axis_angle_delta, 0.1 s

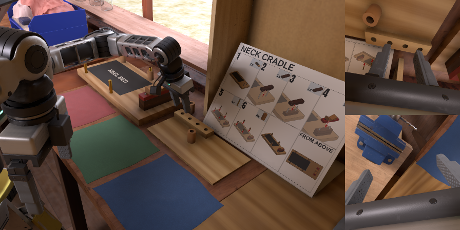R 302 -159 1156, 0 0 -100, 0 100 0, 110. L 491 335 995, 21 21 -95, -69 73 1, 40. Base. Camera 520 -501 1517, -6 83 -56, 100 8 1

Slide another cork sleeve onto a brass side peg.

right position: 0.0 0.0 -0.1
left position: 2.2 -3.1 -1.4; rotation: -0.72 0.59 -0.35 1.5
base: 0.0 0.0 0.0
